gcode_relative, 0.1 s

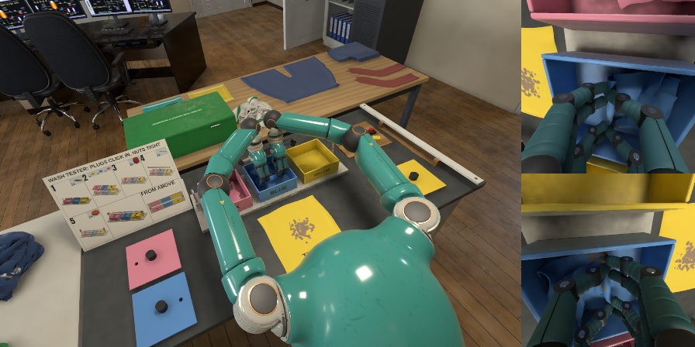R 577 -79 64, -21 3 -98, -98 1 21, 0, tips 0 -6 144, 12 5 145, -12 7 146. L 576 1 67, -21 -3 -98, 98 -1 -21, 0, tips 0 5 143, 12 -8 145, -12 -7 145. Base. Camera -114 269 850, 66 -25 -71, -43 -90 -9

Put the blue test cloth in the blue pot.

T1 G91 G1 X-5.6 Y-0.3 Z-3.9 A0.2 B1.6 C0.4 S0.0
T2 G91 G1 X-5.4 Y0.2 Z-2.9 A0.3 B1.2 C0.0 S0.0
